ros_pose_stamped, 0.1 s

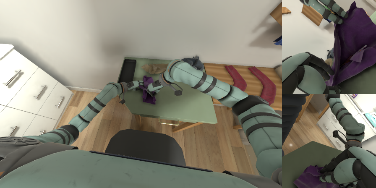R 390 -16 857, 1 -7 -100, -14 99 -7, 0, tips 13 33 106, 19 42 106, 4 39 106. L 471 66 789, 35 -43 -83, -45 70 -55, 24, tips 13 -21 104, 18 -58 105, 3 -57 105. Base. Camera 137 10 1332, 46 8 -88, 13 -99 -2
right_pose: {position: {x: 0.3902, y: -0.0165, z: 0.8574}, orientation: {x: -0.070, y: 0.997, z: -0.034, w: 0.003}}
right_gripper: {position: 0.0000}
right_thumb: {thumb_x: 0.0127, thumb_y: 0.0333, thumb_z: 0.1058}
right_index: {index_x: 0.0189, index_y: 0.0424, index_z: 0.1056}
right_middle: {middle_x: 0.0036, middle_y: 0.0393, middle_z: 0.1058}
left_pose: {position: {x: 0.4707, y: 0.0663, z: 0.7890}, orientation: {x: -0.279, y: 0.916, z: -0.266, w: 0.109}}
left_gripper: {position: 0.0235}
left_thumb: {thumb_x: 0.0127, thumb_y: -0.0214, thumb_z: 0.1042}
left_index: {index_x: 0.0180, index_y: -0.0579, index_z: 0.1052}
left_middle: {middle_x: 0.0033, middle_y: -0.0573, middle_z: 0.1053}
base: {forward: 0.0000, left: 0.0000, turn_left: 0.000}

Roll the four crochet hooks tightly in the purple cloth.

right_pose: {position: {x: 0.3902, y: -0.0164, z: 0.8572}, orientation: {x: -0.070, y: 0.997, z: -0.034, w: 0.003}}
right_thumb: {thumb_x: 0.0137, thumb_y: 0.0500, thumb_z: 0.0999}
right_index: {index_x: 0.0168, index_y: 0.0323, index_z: 0.1011}
right_middle: {middle_x: 0.0040, middle_y: 0.0343, middle_z: 0.1029}
left_pose: {position: {x: 0.4768, y: 0.0581, z: 0.7884}, orientation: {x: -0.282, y: 0.916, z: -0.263, w: 0.110}}
left_gripper: {position: 0.0236}
left_thumb: {thumb_x: 0.0128, thumb_y: -0.0215, thumb_z: 0.1043}
left_index: {index_x: 0.0175, index_y: -0.0577, index_z: 0.1053}
base: {forward: 0.0000, left: 0.0002, turn_left: 0.000}
